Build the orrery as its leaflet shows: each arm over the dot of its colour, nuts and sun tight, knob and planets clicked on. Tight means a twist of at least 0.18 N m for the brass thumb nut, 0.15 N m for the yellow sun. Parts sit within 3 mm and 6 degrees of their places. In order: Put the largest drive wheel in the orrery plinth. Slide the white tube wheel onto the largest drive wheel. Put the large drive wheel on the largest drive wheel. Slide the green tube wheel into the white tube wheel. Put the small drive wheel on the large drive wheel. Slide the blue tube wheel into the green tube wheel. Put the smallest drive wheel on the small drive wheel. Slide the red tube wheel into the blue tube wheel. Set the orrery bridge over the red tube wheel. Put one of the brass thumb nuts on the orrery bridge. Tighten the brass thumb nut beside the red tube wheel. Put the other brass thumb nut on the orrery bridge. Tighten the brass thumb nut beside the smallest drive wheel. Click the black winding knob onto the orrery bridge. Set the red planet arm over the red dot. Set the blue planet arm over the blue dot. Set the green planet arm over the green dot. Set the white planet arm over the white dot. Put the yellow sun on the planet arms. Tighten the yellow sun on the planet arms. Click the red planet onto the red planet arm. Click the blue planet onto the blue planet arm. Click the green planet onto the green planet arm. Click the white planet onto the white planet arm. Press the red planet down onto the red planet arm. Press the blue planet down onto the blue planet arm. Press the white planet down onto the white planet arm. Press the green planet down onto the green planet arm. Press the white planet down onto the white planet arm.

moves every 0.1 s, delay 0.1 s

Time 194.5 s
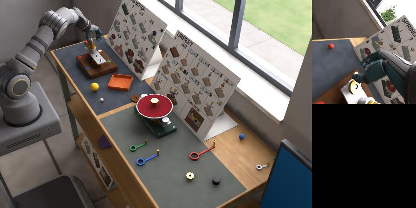C542 R423742639500600500565500576033t520518604i520564605m505564605e405667544

R500501479t490497500
R491501482t492493500
R486501487t495491501
R483500493t499490501
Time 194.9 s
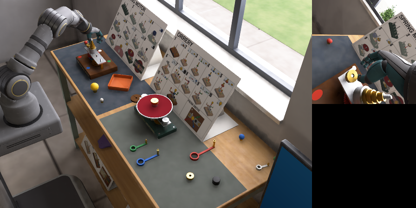C542 R424742633500600500565500576031t508521604i520564605m505564605e406663540

R483500500t502492501
R485499506t504495500
R488500511t505498500
R494499515t504500500
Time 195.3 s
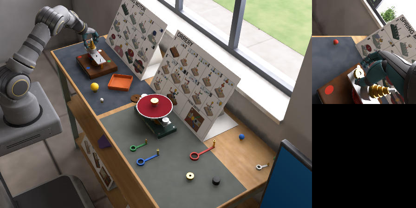C542 R419743633500600500565500576041t509510604i520564605m505564605e404661540

R500499517t504502500
R508499515t503503500
R514500512t502506500
R518500506t501506500
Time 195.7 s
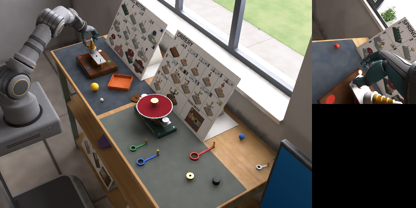C542 R418743638500600500565500576042t514509605i520564605m505564605e403665543

R520500499t499507500
R519500491t497507499
R516500484t494506499
R509500480t492502500
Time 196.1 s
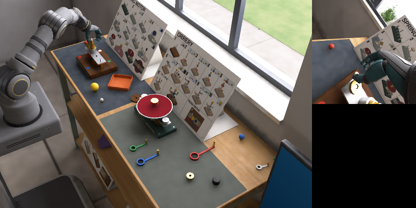C542 R423742639500600500565500576033t520519604i520564605m505564605e404667544

R501501479t491497501
R492501482t492493501
R486501486t495490501
R483501493t498489501
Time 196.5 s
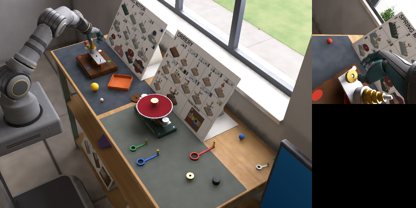C542 R424742633500600500565500576030t509522604i520564605m505564605e405663540

R483500498t501490501e496498501
R487500502t503493500
Rt505497500
Rt505500500
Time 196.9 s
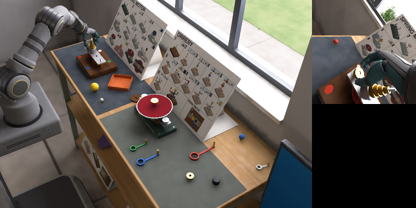C542 R419743632500600500565500576041t508511604i520564605m505564605e404661540

R500499499t503503500
Rt502504500
Rt501504500
Rt501504500
R500498499t501504500
R499498502t501504500
R496498507t501504500
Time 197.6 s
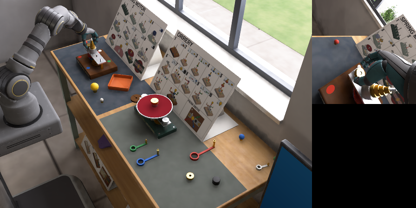C542 R419743632500600500565500576039t512512604i520564605m505564605e403661540

R496499512t501505500
R498499517
R504499517
R511500515t502507499
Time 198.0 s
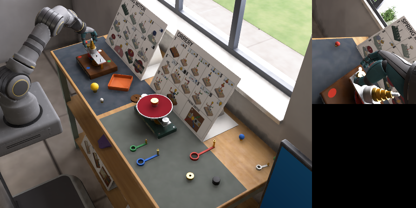C542 R417742635500600500565500576040t512511605i520564605m505564605e403663542

R517500509t501508499
R520500503
R520500495t498505499
R517500488t496501500
